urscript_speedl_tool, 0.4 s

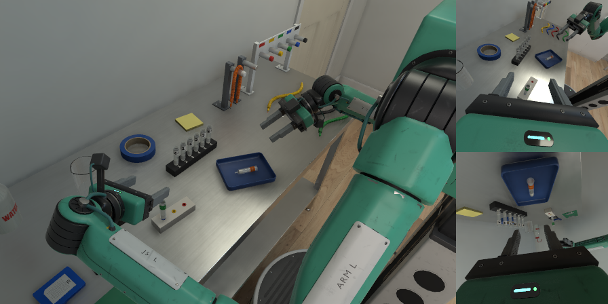R 186 590 764, -76 57 -31, 39 2 -92, 52. L -120 551 479, 38 44 81, 92 -8 -39, 76. Camera 742, 7 67 74, 99 -10 0

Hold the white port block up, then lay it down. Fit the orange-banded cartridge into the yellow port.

speedl(in_tool([0.080, 0.036, 0.063, 0.08, 0.15, 0.10]), a=5) # right
rq_move(135) # right
speedl(in_tool([-0.045, -0.005, 0.079, -0.50, -0.20, 0.42]), a=5) # left
rq_move(79) # left
